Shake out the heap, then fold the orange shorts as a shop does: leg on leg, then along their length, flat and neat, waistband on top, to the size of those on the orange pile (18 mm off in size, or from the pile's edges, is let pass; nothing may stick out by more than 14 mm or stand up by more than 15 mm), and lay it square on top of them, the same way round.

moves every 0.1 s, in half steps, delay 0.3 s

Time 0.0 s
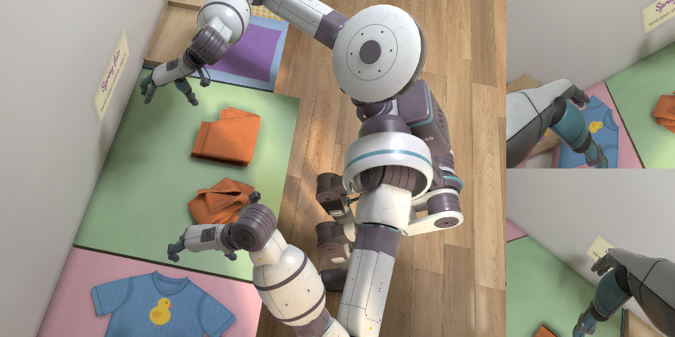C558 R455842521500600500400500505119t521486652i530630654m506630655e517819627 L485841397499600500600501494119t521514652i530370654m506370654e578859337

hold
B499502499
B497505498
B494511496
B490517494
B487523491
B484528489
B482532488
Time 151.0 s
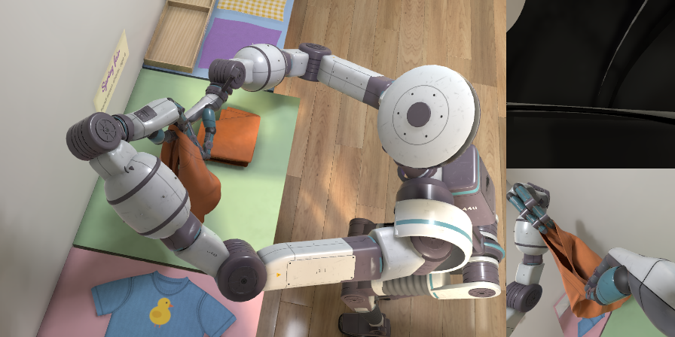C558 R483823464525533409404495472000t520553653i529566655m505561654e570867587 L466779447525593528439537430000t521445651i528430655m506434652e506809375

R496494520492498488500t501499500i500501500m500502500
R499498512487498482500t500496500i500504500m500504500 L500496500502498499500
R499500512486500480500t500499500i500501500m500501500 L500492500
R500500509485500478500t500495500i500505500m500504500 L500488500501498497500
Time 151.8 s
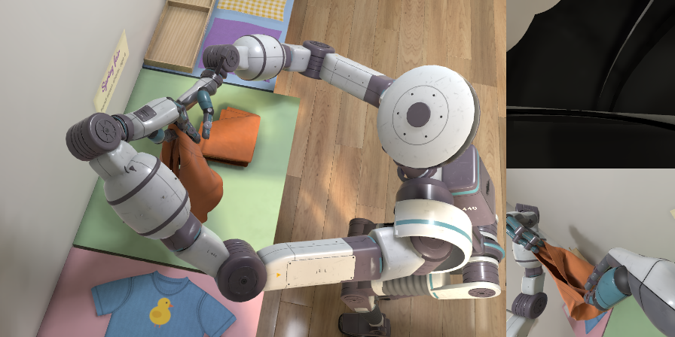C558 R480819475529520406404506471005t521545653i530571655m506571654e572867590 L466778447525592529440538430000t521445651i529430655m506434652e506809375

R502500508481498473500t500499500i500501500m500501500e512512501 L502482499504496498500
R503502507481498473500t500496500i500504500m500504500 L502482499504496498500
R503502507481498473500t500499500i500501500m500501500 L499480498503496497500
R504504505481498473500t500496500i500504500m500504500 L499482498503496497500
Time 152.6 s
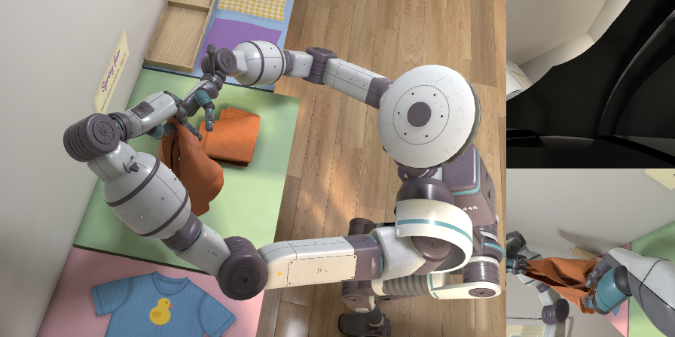C558 R481818478533486407412531464016t521540653i530576655m505576654e576874589 L466771446527590534444543429000t521445651i529430655m505434652e506806375

R508504503483500473500t501499500i500501500m500501500 L499478498505496496500
R508502503481500473500t500496500i500504500m500504500 L502478499
R510502502481498473500t500499500i500501500m500501500 L502478499504496498500e505488491
R511504499481498473500t500495500i500504500m500504500e518512505 L502478499505496497500
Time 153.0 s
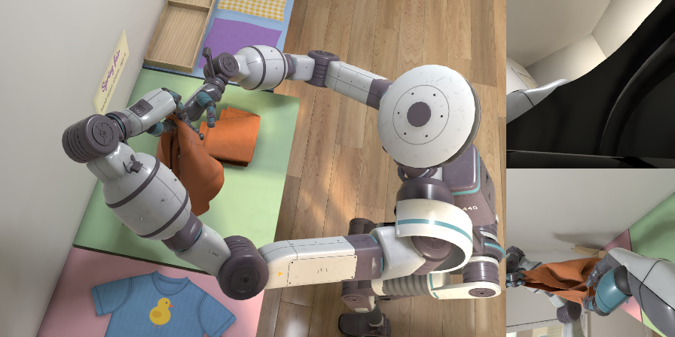C558 R482817479529465411421544458023t521537653i530580655m505580654e579878589 L466767446528588538447547429000t521445651i529430655m505434652e506805375

R511502499482498475500t500499500i500501500m500501500 L499480498505496497500
R513502499482498475500t500496500i500504500m500504500 L499482498503496497500
R513502500483498477500t500499500i500501500m500501500 L500480500503496497500
R513502500483498477500t500496500i500504500m500504500 L500480500505496497500
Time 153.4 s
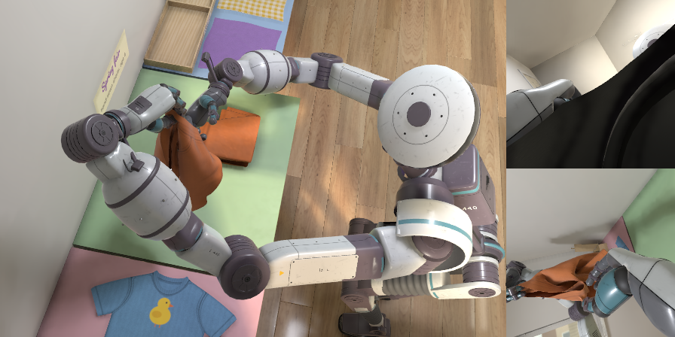C558 R483817480521449416430552451029t521533653i530583655m505583654e583881590 L466762446528587541450550429000t521445651i529430655m505434652e507803374

R514502498485498476500t500499500i500501500m500501500 L500480500505496497500
R514502498485500478500t500496500i500504500m500504500 L499482498
R516502497486500480500t500499500i500501500m500501500 L502482499503496497500
R515502500486498480500t500496500i500503500m500503500 L503484501
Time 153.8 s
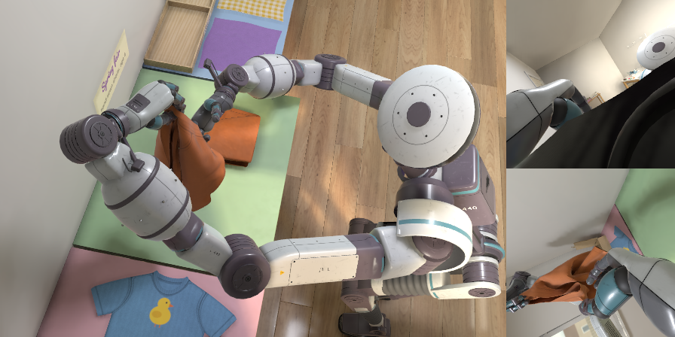C558 R486817480513437424440556443035t521530653i530586655m505586654e587884591 L466758446529585544453553429000t521445651i529430655m505434652e507802374

R514500498487498482500t500499500i500501500m500501500 L500486500504496498500
R512500497488498484500t500496500i500503500m500503500 L499486498504498498500
R514502496489498485500t500499500i500501500m500501500 L499486498504498498500
R513502499489500485500t500497500i500502500m500502500 L500488500
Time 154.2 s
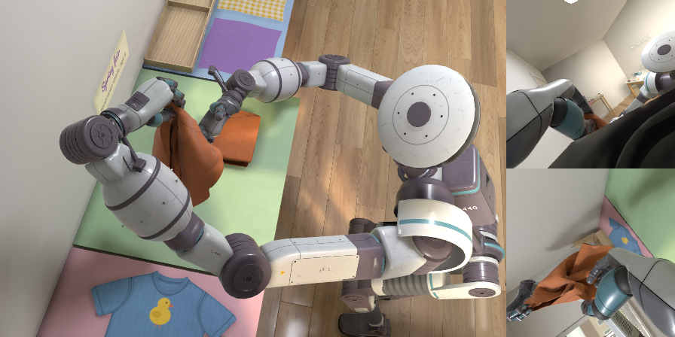C558 R488817480504429429448559438040t521528653i530589655m505589655e591885592 L466755446530584546455555429000t521445651i529430655m505434652e507801374

R513502499492500488500 L500490500502498499500
R507500501495500494500
hold
L500500500
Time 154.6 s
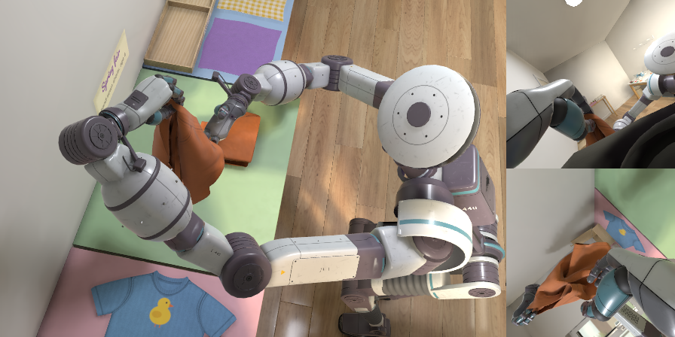C558 R490817480495423436456559432046t521525653i530591655m505591655e594887593 L466752446530582549457557430000t521445651i529430655m505434652e507800374

Lm501505498
hold
R502500499
hold
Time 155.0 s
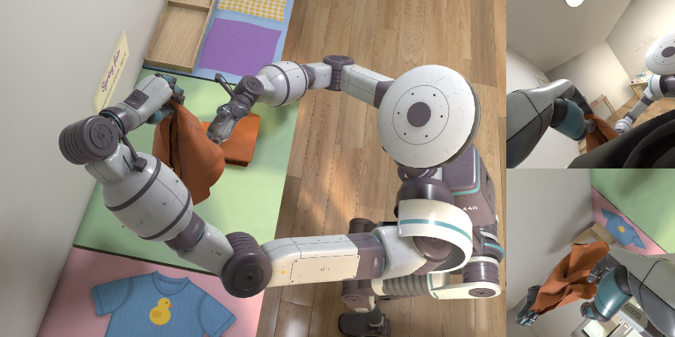C558 R491817480493422438458559431048t521524653i530592655m505592655e595887593 L466752446530582549457557430000t521445651i529430655m505434652e507800374

hold
hold
hold
hold
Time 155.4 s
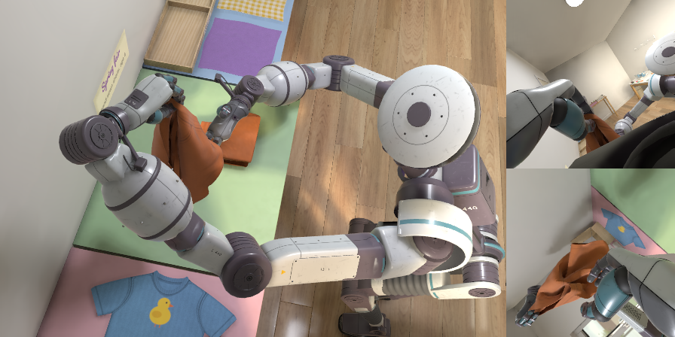C558 R491817480493422438458559431048t521524653i530592655m505592655e595887593 L466751446530582549457557430000t521445651i529430655m506434652e507800374

hold
hold
hold
hold
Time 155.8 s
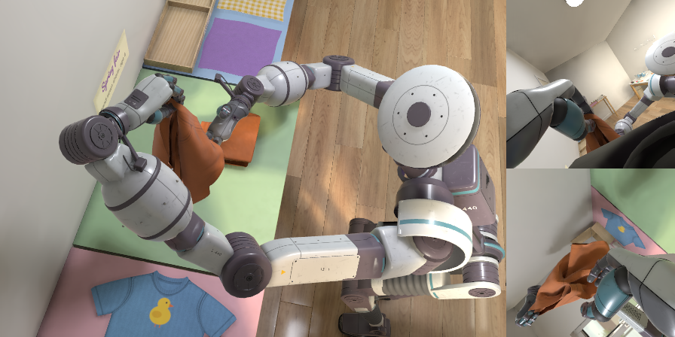C558 R491817480493422438458559431048t521524653i530592655m505592655e595887593 L466752446530582549457557430000t521445651i529430655m506434652e507800374

hold
hold
hold
hold
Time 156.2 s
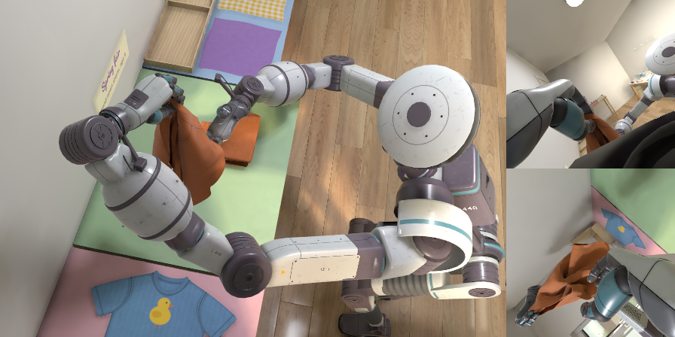C558 R491817480493422438458559431048t521524653i530592655m505592655e595887593 L466752446530582549457557430000t521445651i529430655m506434652e507800374

hold
hold
hold
hold
hold
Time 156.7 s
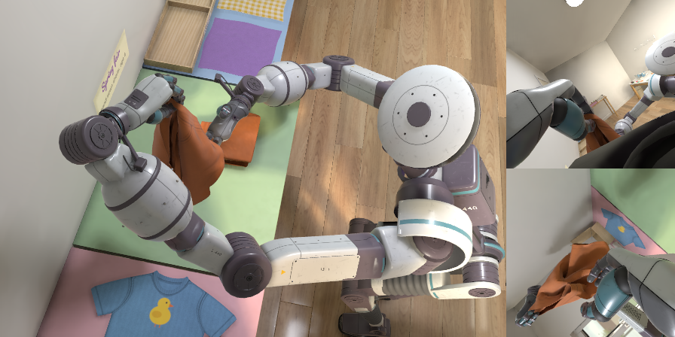C558 R491817480493422438458559431048t521524653i530592655m505592655e595887593 L466752446530582549457557430000t521445651i529430655m506434652e507800374

hold
hold
hold
hold
hold
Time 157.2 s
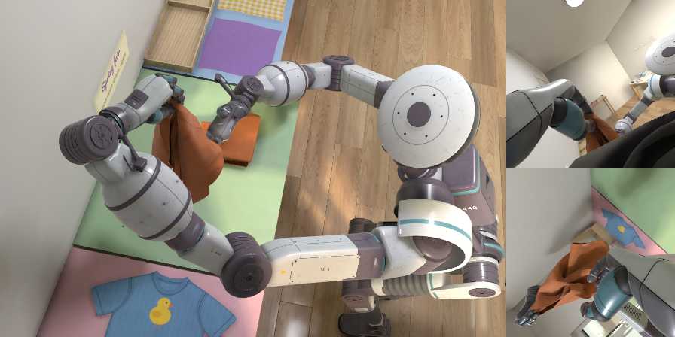C558 R491817480493422438458559431048t521524653i530592655m505592655e595887593 L466752446530582549457557430000t521445651i529430655m506434652e507800374

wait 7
R500496496504502498500
R500492491507504497500t501499500i500501500m501501500
R503486488509506496500
R502484486511508495500m500501500
R504482485514510496500t500499500i500501500m500501500
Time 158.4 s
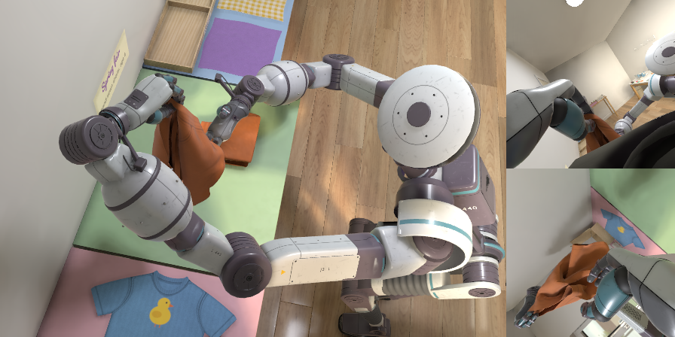C558 R491816479492423437458560432048t521524653i530592655m505592655e595886594 L466752446530582549457557430000t521445651i529430655m506434652e507800374

R503482483514510496500t500499500
R502480481515510495500t500498500i500502500m500502500
R502480481515510493500m500501500
R503478483515510495500t500498500i500502500m500502500e492380535
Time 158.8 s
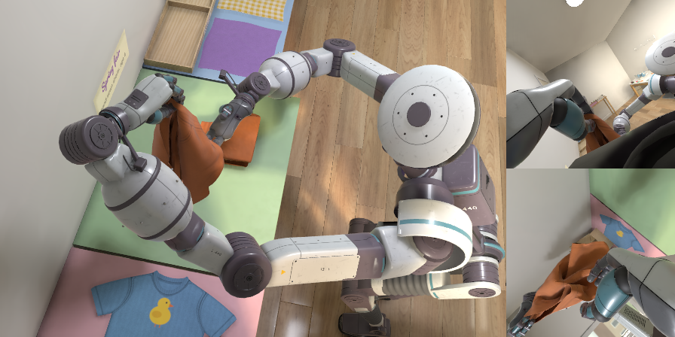C558 R491813476486428432456566439050t522523653i530594655m506594655e594874600 L466752446530582549457557430000t521445651i529430655m506434652e507800374

R506482484515510495500t500499500i499500500m500501500e493378528
R504482485515508495500t500498500i500502500m500502500e496378524
R502484486513508494500e493382514
R501486488509506496500t500499500i500501500m500500499e499386512
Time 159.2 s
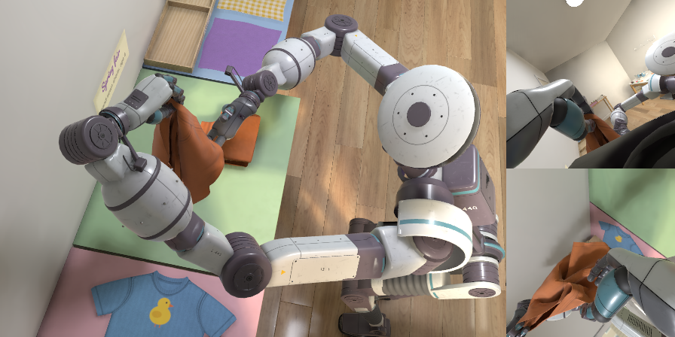C558 R492811472479434427455572448054t521521653i530595655m506595655e592854607 L466752446530582549457557430000t521445651i529430655m506434652e507800374

R503488488507504497500t500498500i500501500m500501500e497390503
R502488486507504497500e497384497
R503492488507504497500t500499500
R500490496507504497500
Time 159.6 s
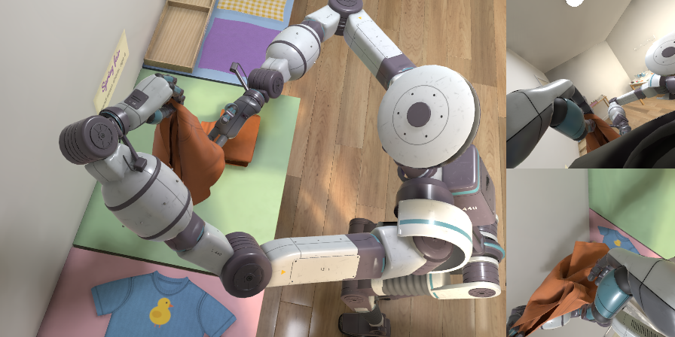C558 R492808469473441424454578457057t521520653i530597655m506597654e591832610 L466752446530582549457557430000t521445651i529430655m506434652e507800374

R501490497507504497500t500499500i500501500m500501500
R502490495507504497500
R500492496507506497500
R499496498
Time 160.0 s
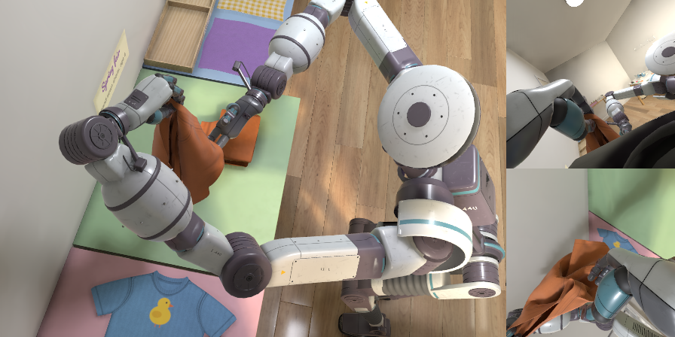C558 R492806467470445422454580461059t521518653i530597655m506598655e591809609 L466752446530582549457557430000t521445651i529430655m506434652e507800374

hold
hold
hold
hold
